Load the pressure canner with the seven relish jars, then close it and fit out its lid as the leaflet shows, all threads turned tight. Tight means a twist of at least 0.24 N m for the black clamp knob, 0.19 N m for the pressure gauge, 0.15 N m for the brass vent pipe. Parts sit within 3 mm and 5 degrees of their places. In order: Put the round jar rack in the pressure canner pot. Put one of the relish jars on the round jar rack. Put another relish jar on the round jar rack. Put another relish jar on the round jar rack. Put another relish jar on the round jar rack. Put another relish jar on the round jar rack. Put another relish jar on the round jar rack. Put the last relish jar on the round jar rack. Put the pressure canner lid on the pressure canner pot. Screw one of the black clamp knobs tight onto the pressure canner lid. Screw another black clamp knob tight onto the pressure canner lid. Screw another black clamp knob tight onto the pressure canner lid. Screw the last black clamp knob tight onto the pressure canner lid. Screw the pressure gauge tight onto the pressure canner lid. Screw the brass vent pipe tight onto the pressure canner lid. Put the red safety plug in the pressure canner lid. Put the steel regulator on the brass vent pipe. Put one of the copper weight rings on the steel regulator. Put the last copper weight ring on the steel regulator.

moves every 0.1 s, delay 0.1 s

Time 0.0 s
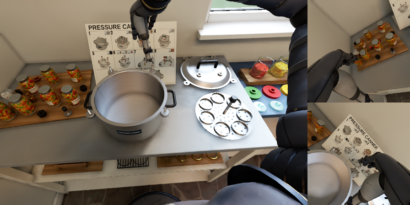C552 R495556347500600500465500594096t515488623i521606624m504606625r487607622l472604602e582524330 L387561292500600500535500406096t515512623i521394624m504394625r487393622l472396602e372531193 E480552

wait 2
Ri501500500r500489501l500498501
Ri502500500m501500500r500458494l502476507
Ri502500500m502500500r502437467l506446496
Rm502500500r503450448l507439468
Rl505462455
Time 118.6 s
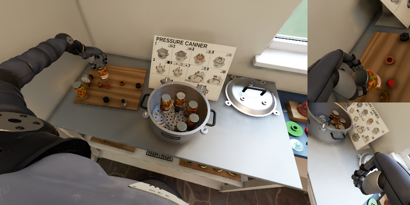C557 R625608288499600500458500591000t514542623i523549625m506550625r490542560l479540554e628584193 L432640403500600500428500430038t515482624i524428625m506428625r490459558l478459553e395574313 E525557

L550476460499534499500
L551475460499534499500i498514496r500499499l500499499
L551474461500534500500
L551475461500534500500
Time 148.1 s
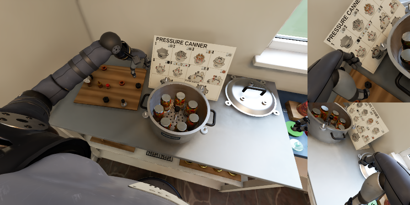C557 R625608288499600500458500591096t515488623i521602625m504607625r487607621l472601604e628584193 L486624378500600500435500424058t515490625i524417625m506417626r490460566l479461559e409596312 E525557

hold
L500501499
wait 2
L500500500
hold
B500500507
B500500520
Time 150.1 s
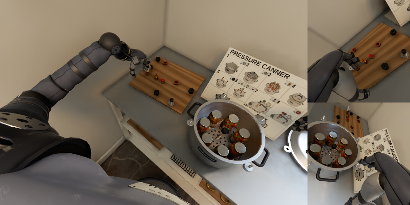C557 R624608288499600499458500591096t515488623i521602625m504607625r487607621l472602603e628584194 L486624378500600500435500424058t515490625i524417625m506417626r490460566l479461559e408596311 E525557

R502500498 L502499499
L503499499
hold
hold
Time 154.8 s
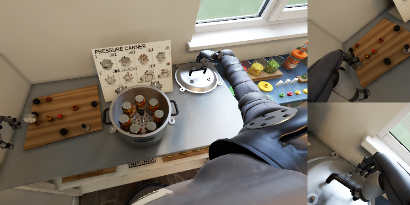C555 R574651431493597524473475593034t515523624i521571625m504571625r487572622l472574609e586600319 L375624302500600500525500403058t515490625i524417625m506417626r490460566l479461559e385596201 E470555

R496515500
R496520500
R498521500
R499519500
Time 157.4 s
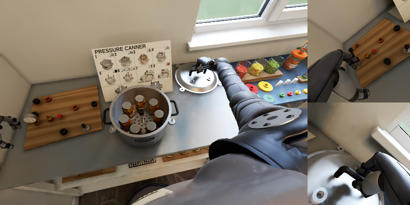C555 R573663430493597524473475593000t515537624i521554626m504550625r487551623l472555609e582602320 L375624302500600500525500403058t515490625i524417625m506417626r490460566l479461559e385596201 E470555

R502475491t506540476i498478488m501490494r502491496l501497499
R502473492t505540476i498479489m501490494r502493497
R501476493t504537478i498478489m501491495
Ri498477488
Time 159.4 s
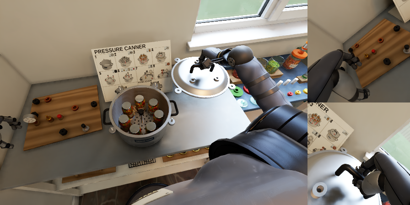C555 R556616385493597524473475593000t517541623i521553625m505546623r487547621l473553609e608602287 L375624302500600500525500403058t515490625i524417625m506417626r490460566l479461559e385596201 E470555

R439485476501498500500e480510522
R439485476e475512526
R440485474
R440485472501498501500
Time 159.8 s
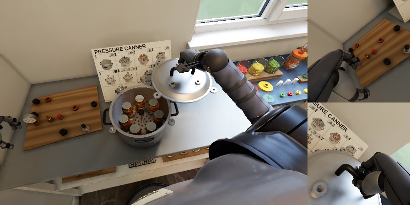C555 R528612374492596525471474592000t517541623i521552625m504546623r487547621l473553609e595609298 L375625302500600500525500403058t515490625i524417625m506417626r490460566l479461559e385596200 E470555

R442485469t504537477i498478489r501495498l500499500
R445487464501498500500
R449488459501498500500
R452489455
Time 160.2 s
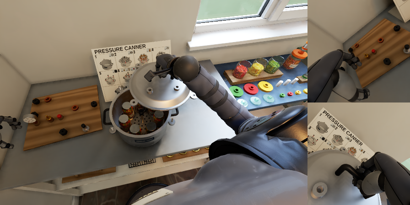C555 R507609363491596526469472591000t517541623i521553625m504546623r487547621l473553609e582614304 L375625302500600500525500403058t515490625i524417625m506417626r490460566l479461559e385596200 E470555

R458496457501498501500t504537478l501498499
R466510464
R478519476
R491520488
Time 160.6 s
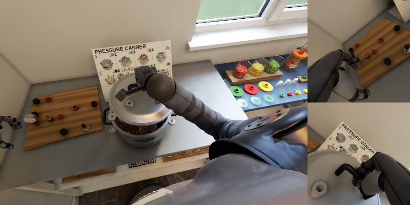C555 R488612346490596527467471590000t517541623i521553625m504545623r487546621l473553609e566621301 L376625302500600500525500403058t515490625i524417625m506417626r490460566l479461559e386596201 E470555

R500512497
R502504499
R502496499
hold
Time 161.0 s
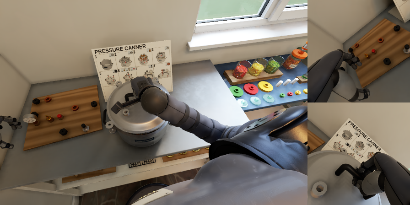C555 R486618344490596527467471590000t518541623i521553625m504545623r487546621l473552609e567622298 L375624302500600500525500403058t515490625i524417625m506417626r490460566l479461559e385596201 E470555

hold
hold
hold
hold
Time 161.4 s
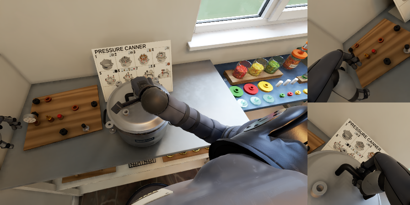C555 R486618344490596527467471590000t518541623i521553625m504545623r487546621l473552609e567622299 L375625302500600500525500403058t515490625i524417625m506417626r490460566l479461559e385596201 E470555

hold
R500493497
hold
R501493497
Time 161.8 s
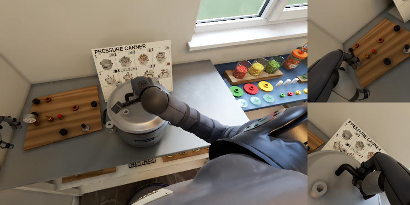C555 R486618344490596527467471590000t518541623i521553625m504545623r487546621l473552609e567622299 L375625302500600500525500403058t515490625i524417625m506417626r490460566l479461559e385596201 E470555

R501494497
hold
R501495498
R501500498501499499500
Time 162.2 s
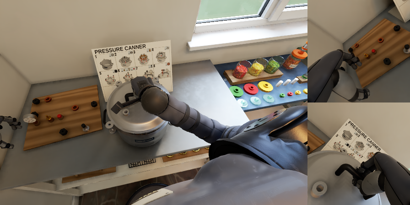C555 R486618344490596527467471590000t518541623i521553625m504545623r487546621l473552609e567622298 L375625302500600500525500403058t515490625i524417625m506417626r490460566l479461559e385596201 E470555

R502505499
R502508498
R501507498
R500506498
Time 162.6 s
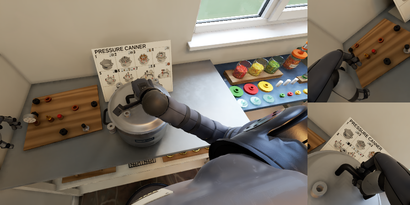C555 R487621345490596528466471589000t518541623i521553625m504545623r487546621l473552609e570622297 L375625302500600500525500403058t515490625i524417625m506417626r490460566l479461559e385596201 E470555

R500505498
R501505498
R501504498
hold
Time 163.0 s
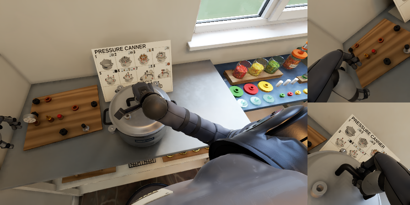C555 R487627345490596527466471589000t518541623i521553625m504545623r487546621l473552609e572623294 L375625302500600500525500403058t515490625i524417625m506417626r490460566l479461559e385596201 E470555

hold
hold
hold
R500500498t501520491i499488495m500496498r501498499l500499500 L497495494500498500500t500495500i500505500m500505500
Rt500501500i500499500m500499500r500499500l501500500 L493490487500495500500
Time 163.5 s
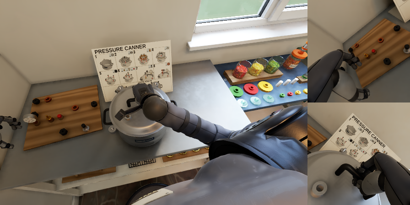C555 R487627345490596528466471589000t518541623i521553625m504545623r487546621l473552609e572623294 L375624302500600500525500403058t515490625i524417625m506417626r490460566l479461559e385596201 E470555

Rt500499500i500501500m500502500r500502500l500502500 L488482478500491500500i500505500m500505500
Rt500498500i500502500m500503500r500503500l499503500 L483477471500487500500t500496500i500504500m500504500
Rt500497499i500503499m500504499r499505500l499505500 L477470464500484500500t500498500i500501500m500502500
Rt499492500i500507500m500513501r500509500l500508500 L475467460500482500500t500490499i499505500m500505499r500499498l500500499
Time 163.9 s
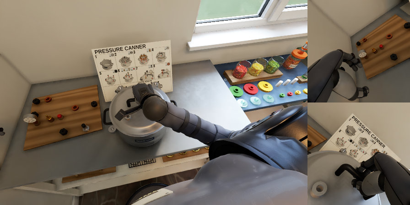C555 R487627345490596528466470589000t518538623i522556625m504549623r487549621l472556609e572623294 L368615290500600500542500409045t515484625i524423625m506424626r490460566l479461559e383589191 E470555

Rt498483501i499517500m500525501r499519500l500514501 L477468463500483500500t500497500i500502500m500502500r500499500l501500500
Rt498487501i500514500m500521501r500516500 L481474469500486500500t499500500i500501500m500499500l500500501
Ri500508500m500511501r501512500l500510500 L486481478499490500500t500503500i500498500r500500501
Rr501507500l500506499 L491488487499493500500i500499500
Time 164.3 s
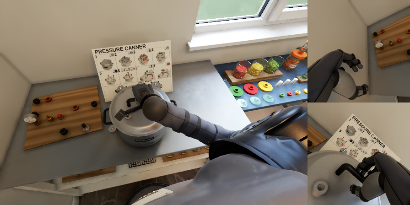C555 R487627345490596528466471589032t516523624i521571625m504571624r487567621l472569610e572623295 L360604278500600501559501419041t515481624i524425625m506425625r490459566l479461560e381581182 E470555

L495494494
Rl500502500
hold
R501499500
R501491498
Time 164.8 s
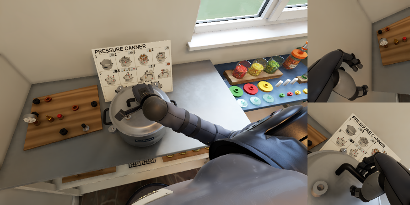C555 R487627345490596528466471589034t516522624i521571625m504572625r487572621l472574609e572623295 L358602275500600500563500422043t515482624i524424625m506424625r490459566l478461560e381578180 E470555

R502480498500499500500
R501467507499497500500e489493522
R500458519497495499500e484487536
R500458536495492498500
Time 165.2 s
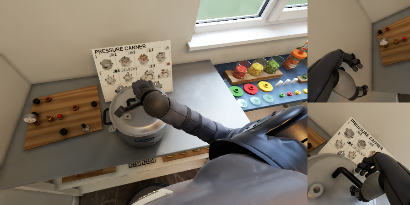C555 R487620345490596527465471589034t516522624i521571625m504572625r487572621l472574609e570622299 L358602275500600500563500422043t515482624i524424625m506424625r490459566l478461560e381578180 E470555

R503462548493490497500
R519466544491486495500
R537469531490483494500
R551478514490482494500
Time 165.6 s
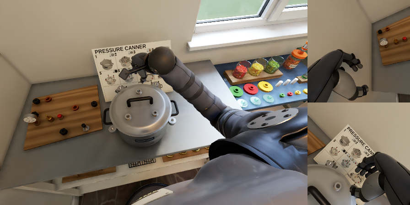C555 R492602363493599514447484584034t516522624i521571625m504572625r487572621l472574609e570608319 L359602275500600500563500422043t515482624i524424625m506424625r490459566l478461560e382578179 E470555

R555491501490483494500
R544514496493487495500
R527533497496492497500
R512535499498496498500
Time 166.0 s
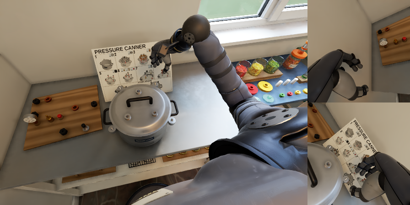C555 R510600365498600502431497572034t516522624i521571625m504572625r487572621l472574609e581604318 L358602275499600500563500422043t515482624i524424625m506424625r490459566l478461560e381578180 E470555

R504526500
R500513500
hold
R500500499
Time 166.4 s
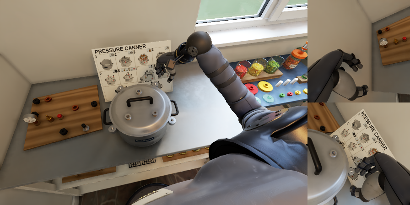C555 R514611364500600500428500570034t516522624i521571625m504572625r487572621l472574609e587607311 L358602275500600500563500422043t515482624i524424625m506424625r490459566l478461560e381578180 E470555

hold
hold
hold
R499500501
R499501501 L499499500
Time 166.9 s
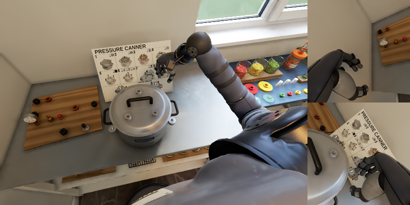C555 R514611364500600500428500570034t516522624i521571625m504572625r487572621l472574609e587607311 L358602275500600500563500422043t515482624i524424625m506424625r490459566l478461560e381578180 E470555

R499501501
hold
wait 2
B500500497
B500500489
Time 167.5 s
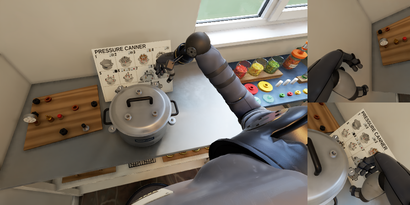C555 R514612364500600500428500570034t516522624i521571625m504572625r487572621l472574609e587607311 L358602275500600500563500422043t515482624i524424625m506424625r490459566l478461560e381578180 E470555

B500500476
R501500500 L501500501 B500500463
B500500452
R503500501 L502499502 B500500443
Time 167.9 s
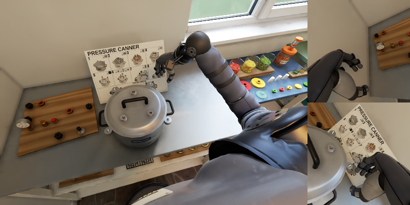C555 R514612364500600501428500570034t516522624i521571625m504572625r487572621l472574609e589607309 L358602276500600500563500422043t515482624i524424625m506424625r490459566l478461560e380578183 E470555

B500500434
B500500428
L501500500 B500500424
B500500422
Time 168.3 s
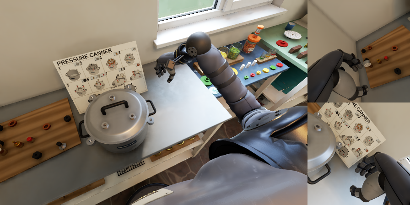C555 R514612364500600500428500570034t516522624i521571625m504572625r487572621l472574609e590607308 L358602276500600500563500422043t515482624i524424625m506424625r490459566l478461560e380578184 E470555

R501500499 B500500421
B500500423
B500500428
B500500435
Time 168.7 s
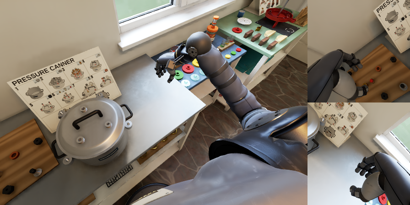C555 R514612364500600500428500570034t516522624i521571625m504572625r487572621l472574609e587607310 L359602276500600500563500422043t515482624i524424625m506424625r490459566l478461560e381578180 E470555

R499500500 B500500443
L499500499 B500500452
B500500463
L499500499 B500500475
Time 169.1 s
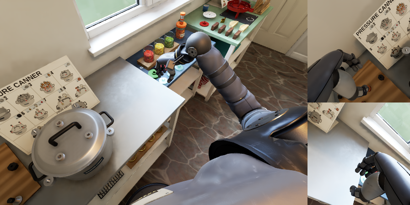C555 R514612364500600500428500570034t516522624i521571625m504572625r487572621l472574609e587607310 L358602276500600500563500422043t515482624i524424625m506424625r490459566l478461560e381578180 E470555

R499499499 B500500488
R498499499 L499500498
hold
hold
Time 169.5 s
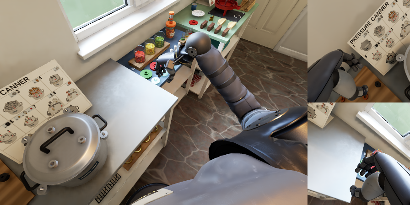C555 R514612364500600500428500570034t516522624i521571625m504572625r487572621l472574609e587607311 L358602275499600500563500422043t515482624i524424625m506424625r490459566l478461560e381578180 E470555

hold
hold
hold
R500502500 L500502500
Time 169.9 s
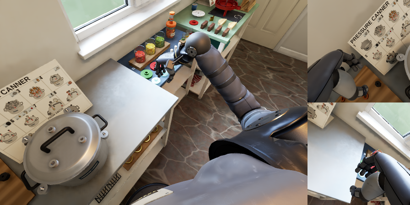C555 R514612364500600500428500570034t516522624i521571625m504572625r487572621l472574609e587607311 L358602275500600500563500422043t515482624i524424625m506424625r490459566l478461560e381578180 E470555

R500506500e500507500 L500507500e500507500
R500513499e500514500 L500513500e500513500
R500519500e500519501 L500518500e500519500
R500523500e500521499 L500522500e500522499
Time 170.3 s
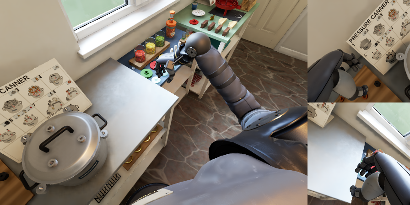C555 R514612364500600500428500570034t516522624i521571625m504572625r487572621l472574609e587608311 L358602276500600500563500422043t515482624i524424625m506424625r490459566l478461560e381579180 E470555

R500526500e501523498 L500526500e501524499
R500525500e500523498 L500525500e501523499
R500522500e500522499 L500523499e500522500
R500521500e500521500 L500521500e500521500
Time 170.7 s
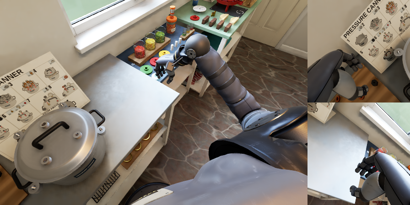C555 R514613364500600500428500570034t516522624i521571625m504572625r487572621l472574609e587607310 L358603275500600500563500422043t515482624i524424625m506424625r490459566l478461560e381579179 E470555

R500521500e500521500 L500521500e500521500
R500521500e500521500 L500521500e500521500
R500520500e500521501 L500519500e500521500
R500521500e500521500 L500521500e500521500
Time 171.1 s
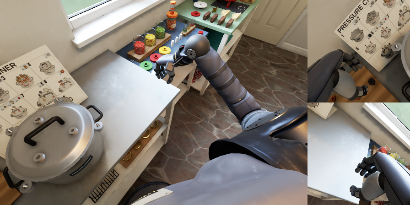C555 R514614364500600500428500570034t516522624i521571625m504572625r487572621l472574609e587609310 L358604275500600500563500422043t515482624i524424625m506424625r490459566l478461560e381580179 E470555

R500520500e500520500 L500520500e500520500
R500519500e500520500 L500520500e500520500
R501520500e500520500 L500520500e500520500
R501520500e500521500 L500520500e500521500
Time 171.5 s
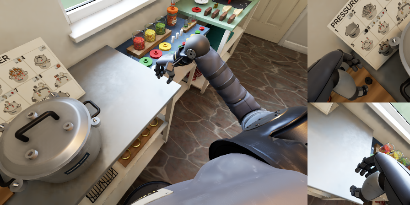C555 R514613364500600500428500570034t516522624i521571625m504572625r487572621l472574609e587609310 L358604275500600500563500422043t515482624i524424625m506424625r490459566l478461560e381580179 E470555

R500520500e500521500 L500520500e500521500
R500519500e500520501 L500519500e500520500
R500518500e500520502 L500518500e499519500
R500513500e499518504 L500513500e498517501
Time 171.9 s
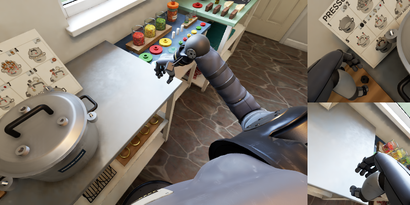C555 R514613364500600500428500570034t516522624i521571625m504572625r487572621l472574609e587608310 L358603275500600500563500422043t515482624i524424625m506424625r490459566l478461560e381580180 E470555

R500507500e499511503 L501507500e499510501
R500502500
hold
hold
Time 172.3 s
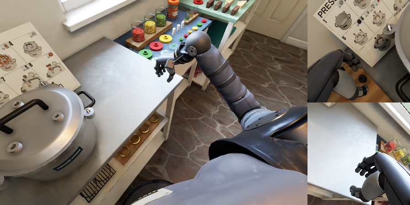C555 R514611364500600501428500570034t516522624i521571625m504572625r487572621l472574609e587607311 L358602275500600500563500422043t515482624i524424625m506424625r490459566l478461560e381578180 E470555

hold
hold
E507500
E527498
L500500499 E557496
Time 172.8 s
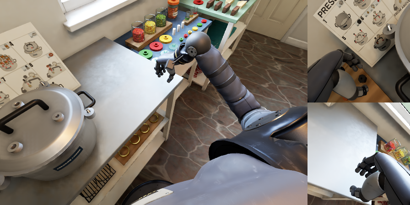C555 R514612364500600500429500570034t516522624i521571625m504572625r487572621l472574609e587607310 L359602276500600500562500422043t515482624i524424625m506424625r490459566l478461560e381578180 E470555

E591493
E620491
E641490
E651489
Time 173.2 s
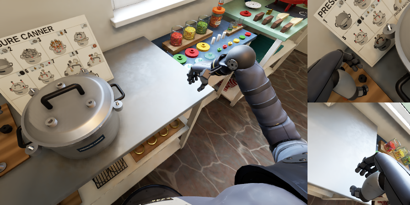C554 R555612354500600500454500589034t516522624i521571625m504572625r487572621l472574609e607607280 L379602319500600500535500406043t515482624i524424625m506424625r490459566l478461560e370578221 E489554

E650489
E637490
E614492
E582494
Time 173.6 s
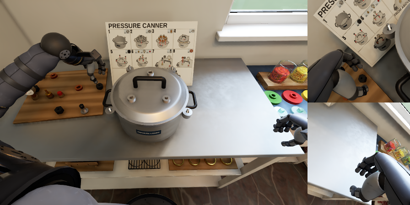C551 R616613299500600500515500599034t516522624i521571625m504572625r487572621l472574609e615608209 L454603375500600500473500404043t515482624i524424625m506424625r490459566l478461560e389579301 E525551

hold
hold
hold
hold
